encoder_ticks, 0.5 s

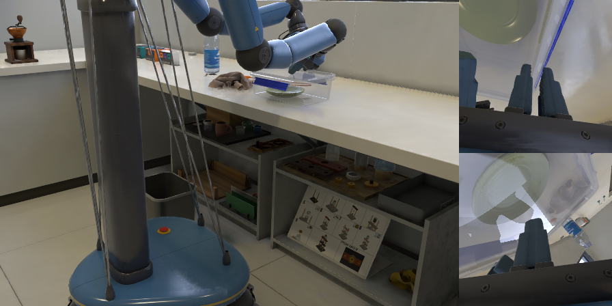R joints 0 14 91 53 -100 -39, 517 -42 851, 0 78 -62, -78 39 50, 0. L joints -15 34 70 28 -97 -65, 602 -36 853, -3 -48 -88, 100 6 -7, 14. Torso joints 622. Base. Camera -577 -1186 1091, 55 77 -33, 81 -58 0
2050,2208,3080,2648,916,1601,0,1873,2437,2842,2367,945,1308,14,622,0,0,2048

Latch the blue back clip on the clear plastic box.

2045,2207,3062,2627,924,1593,0,1873,2440,2850,2368,933,1314,26,621,0,0,2048
